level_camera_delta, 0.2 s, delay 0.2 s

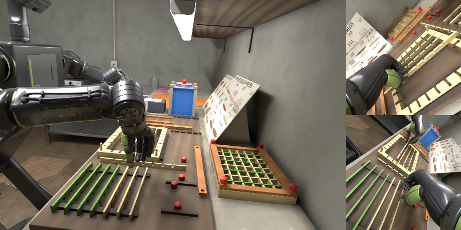R -92 296 530, 0 100 0, 7 0 100, 18, tips 15 30 124, 21 63 125, 4 63 125, -13 63 122, -28 65 109. L -139 304 855, 4 100 2, -97 3 23, 1, tips 15 -39 124, 21 -55 126, 4 -54 125, -12 -50 122, -27 -50 109. Base. Camera 1232, 2 28 96, 100 -7 0

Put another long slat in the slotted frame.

R500500500500500500501t500500500i500500501m500501500r500501501l500500500 L490509502500500501499t500489496i500508497m500501499r500502500l500500500
